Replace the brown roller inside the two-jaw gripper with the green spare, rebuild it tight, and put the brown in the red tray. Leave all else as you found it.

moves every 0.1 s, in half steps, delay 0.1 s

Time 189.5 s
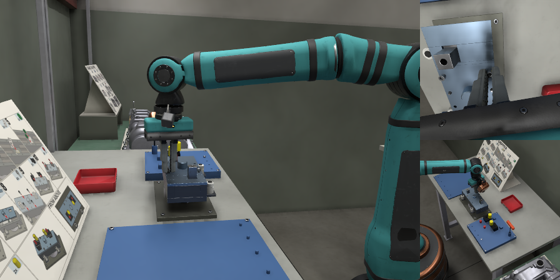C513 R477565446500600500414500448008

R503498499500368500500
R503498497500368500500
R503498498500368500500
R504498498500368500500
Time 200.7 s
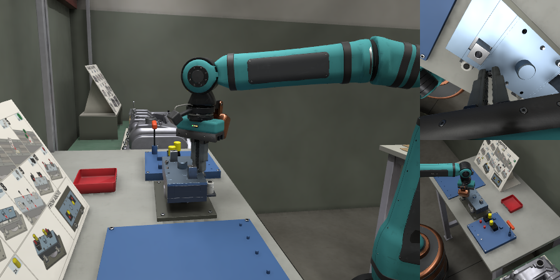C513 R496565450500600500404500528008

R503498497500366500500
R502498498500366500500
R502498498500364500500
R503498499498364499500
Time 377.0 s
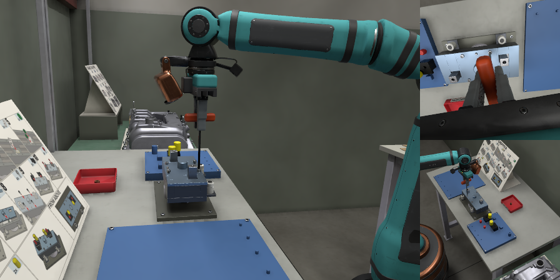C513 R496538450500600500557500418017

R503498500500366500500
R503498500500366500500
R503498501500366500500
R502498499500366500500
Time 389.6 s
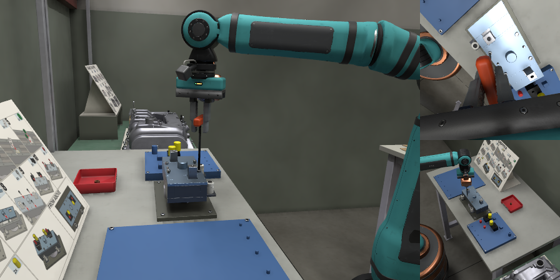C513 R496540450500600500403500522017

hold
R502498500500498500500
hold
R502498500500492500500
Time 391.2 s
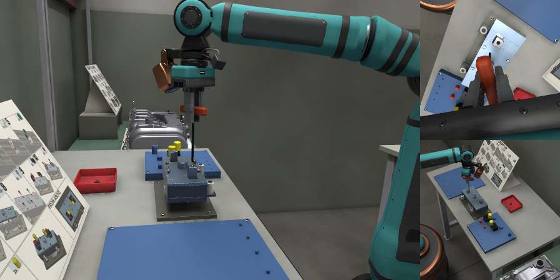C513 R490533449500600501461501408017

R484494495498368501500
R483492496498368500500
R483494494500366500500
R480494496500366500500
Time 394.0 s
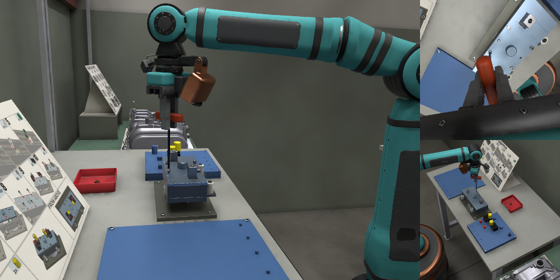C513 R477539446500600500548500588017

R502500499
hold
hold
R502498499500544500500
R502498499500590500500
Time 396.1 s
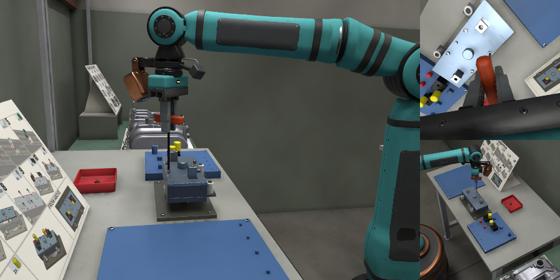C513 R477539446500600500444500417017

R502498499500636500500
R503498500500636500500
R503498499500636500500
R502498499500636502500
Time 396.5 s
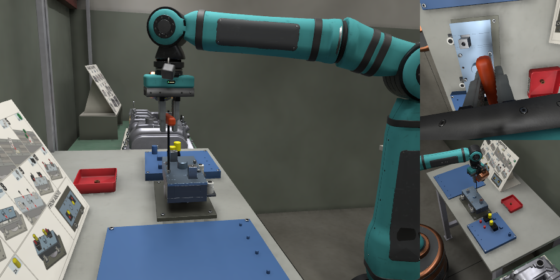C513 R477539446500600500400500497017

R502498500500636500500
R502498500498636500500
R502498499498636501500
R502498499498636501500
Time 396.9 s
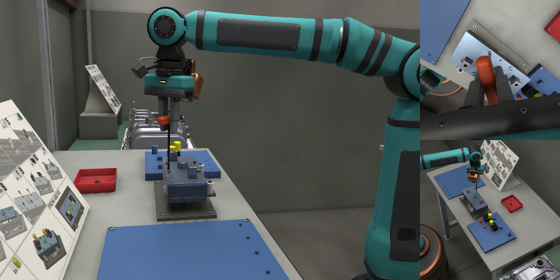C513 R477539446500600500431500572017

R501498499500636500500
R503494499500608500500
R503488499499562502500
R502486500500494502500
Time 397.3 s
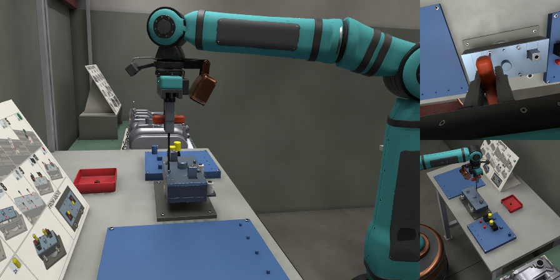C513 R477539446500600501491499600017

R502488500500430502500
R502494500500388500500
R502498500500370500500
R503496499500368500500
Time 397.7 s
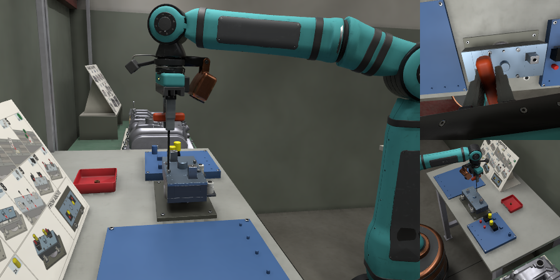C513 R477538446500600500450500586017

R501498498500366500500
R501498499503366500500
R502498499503366501500
R502498499502366499500
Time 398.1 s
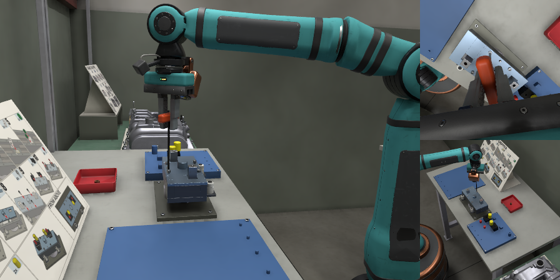C513 R477538446500600500401500512017

R502496500500366500500
R502498500500366500500
R502498501500366500500
R503498499500366500500
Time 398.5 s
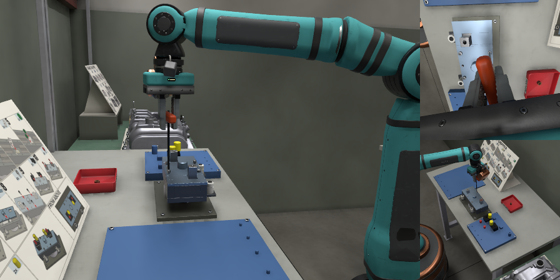C513 R477538446500600500418500443017

R501498498500366500500
R502496499500366500500
R502496499500366500500
R502496500500366500500
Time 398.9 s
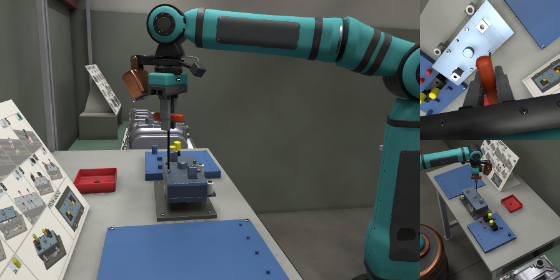C513 R477538446500600501486501401017

R504498500500366500500
R504498501500366500500
R504498500500366500500
R503498499498366499500
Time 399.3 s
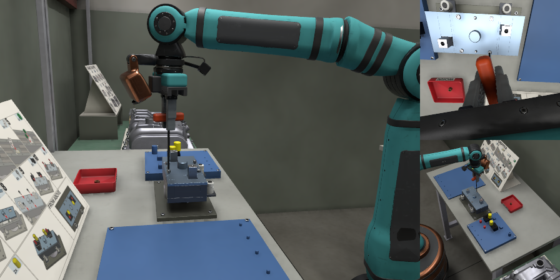C513 R477538446499600500571501429017

R501498499499364499500
R503498501500364500500
R503498501502366499500
R502496502502366500500
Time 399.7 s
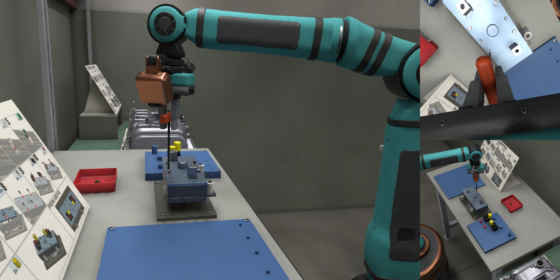C513 R477538446499600500600501494017

R502496500500366498500
R502500499500394500500
R503502499500440500500
R503504500
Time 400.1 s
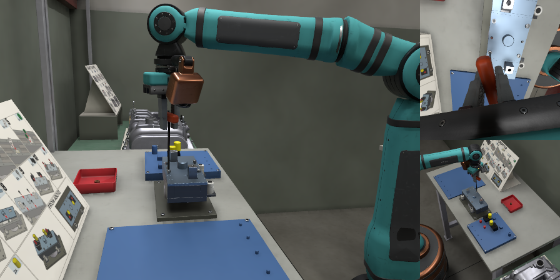C513 R477538446500600500578500563017

R500506500500496500500
hold
R501502499500498500500
R503500500
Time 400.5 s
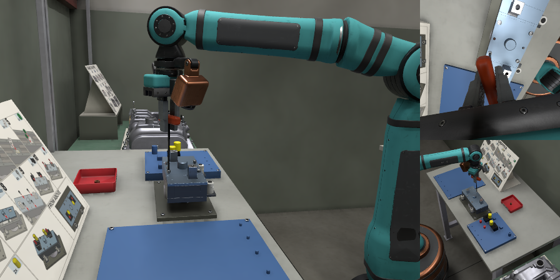C513 R477539446500600500575500567017

hold
R503498500
hold
R501498499500528500500
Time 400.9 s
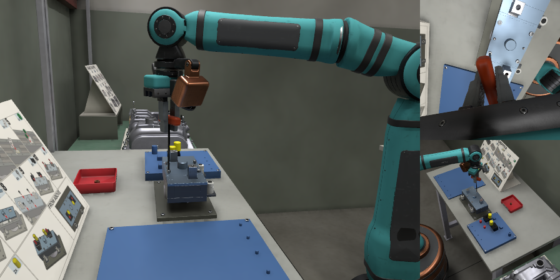C513 R477539446500600500574500567017

R501498499500574500500
R501498498500612500500
R503498499499630502500
R502498501499634502500
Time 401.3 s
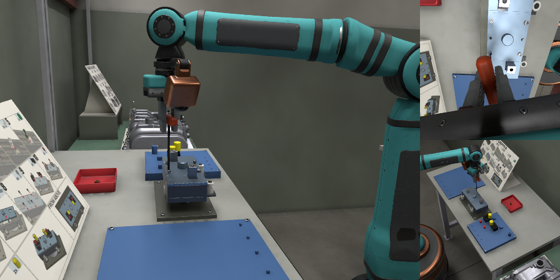C513 R477539446500600500598500518017

R502498500500634502500
R502498500500634500500
R502498500500634500500
R502498499501634502500
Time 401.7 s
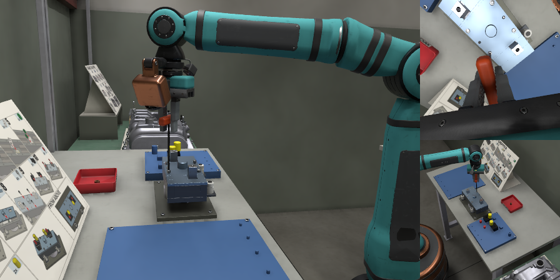C513 R477539446500600500585500448017

R503498500498634501500
R503498500499634502500
R502498501500634500500
R503498499500634500500
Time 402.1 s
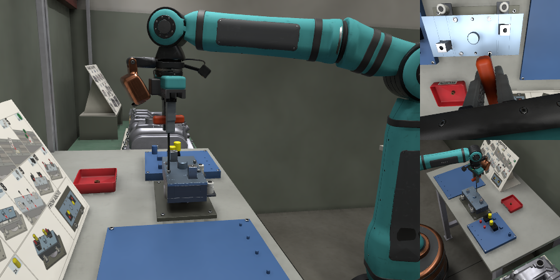C513 R477539446499600500510500400017

R502498500500634500500
R502498500500636500500
R502498499500636500500
R502498499500634500500
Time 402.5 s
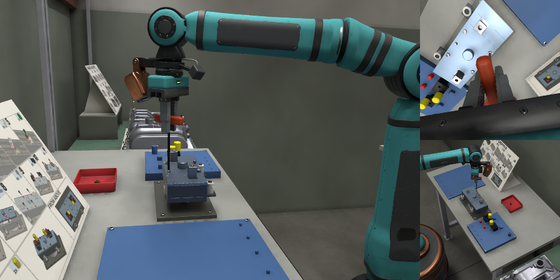C513 R477539446499600500441499419017

R501498499500634500500
R503498500500634500500
R503498499498634499500
R502498498498634500500
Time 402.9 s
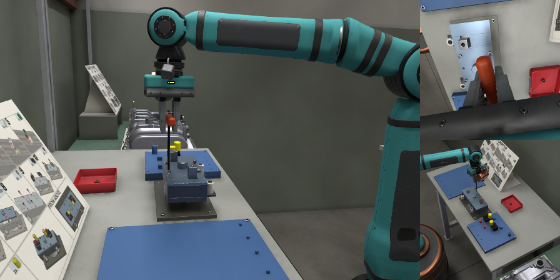C513 R477539446500600500401500489017

R502498500498634500500
R502498500500634500500
R502498499500634500500
R502498499500634500500
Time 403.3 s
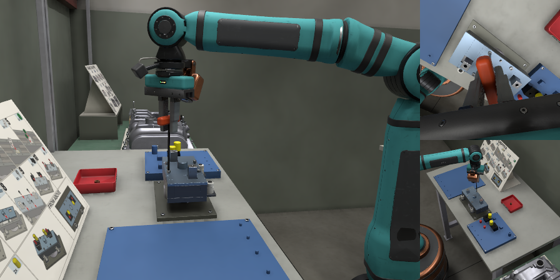C513 R477539446500600500424500565017

R501498499499634501500
R503494499499606502500
R503488499499562502500
R502486500498494502500
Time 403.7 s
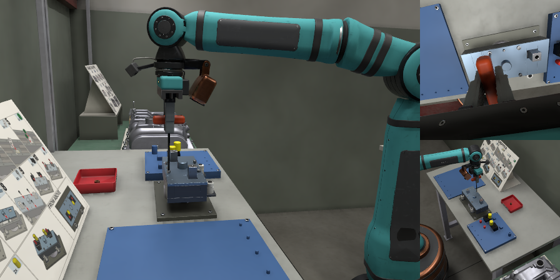C513 R477539446500600501488499599017

R502488500498432500500
R502494500500388500500
R502498500502370500500
R503498499502366501500
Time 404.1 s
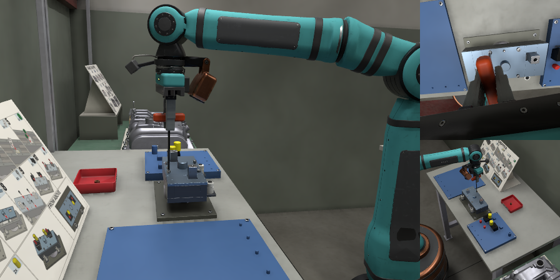C513 R477538446500600500450500587017

R503498500502366501500
R501498499500366500500
R500496500500366500500
R500496500500366500500
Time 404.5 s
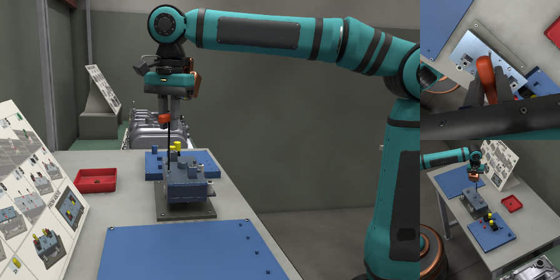C513 R477538446500600500402500522017

R502498500502366502500
R502498498502366502500
R502498499500366500500
R503496499500366500500
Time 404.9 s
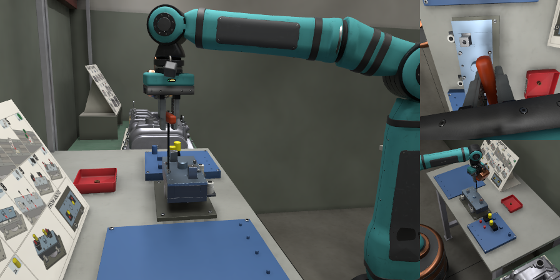C513 R477538446499600500418500443017

R503498500500366500500
R503498500500366500500
R502498499500366500500
R502498500500366500500
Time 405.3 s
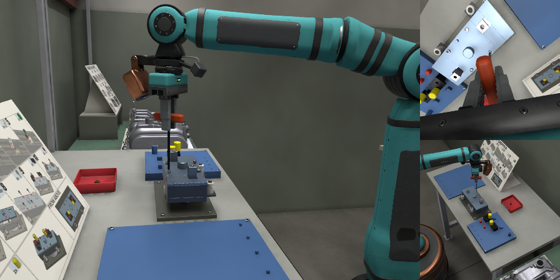C513 R477538446500600500486500401017

R502496498500366500500
R504496499500366500500
R503498499500366500500
R503498499500366500500
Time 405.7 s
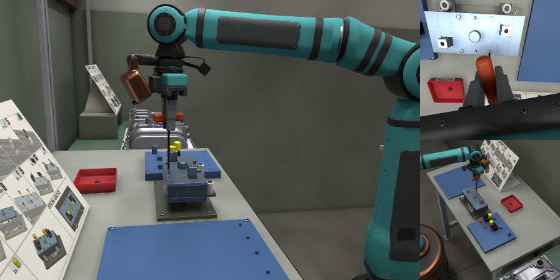C513 R477538446499600500563501422017

R503498500500366500500
R503496501500366500500
R503498501501366497500
R502498500502364498500
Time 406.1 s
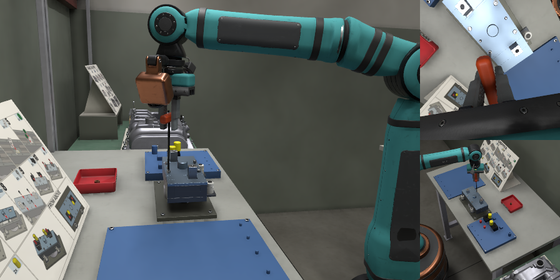C513 R477538446499600500600501504017

R502498500500366498500
R502498500500394500500
R502502501500440500500
R503504500500478500500
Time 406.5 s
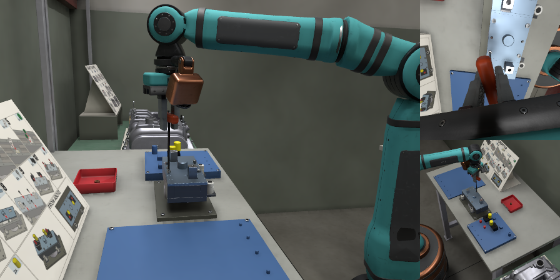C513 R477538446500600500578500563017

R501506498
R503504500
hold
R503500500
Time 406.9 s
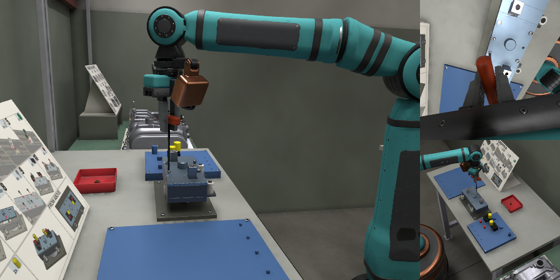C513 R477539446500600500575500566017

R503498500500498500500
hold
hold
R501498499500508500500
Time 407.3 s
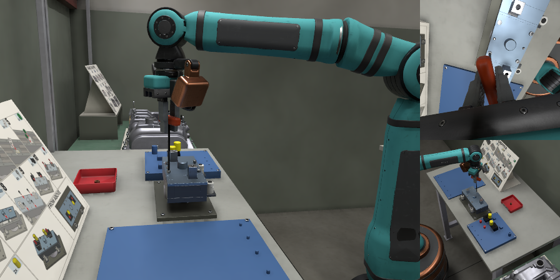C513 R477540446500600500574500567017

R501498499500546500500
R501498499500590500500
R501498498499622502500
R503498499499632502500
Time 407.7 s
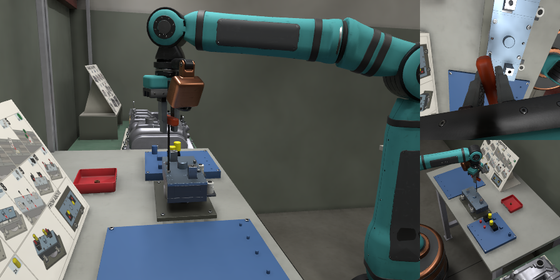C513 R477540446500600500596500529017

R502498501499634502500
R502498500500634502500
R502498500500634500500
R502498499500634500500
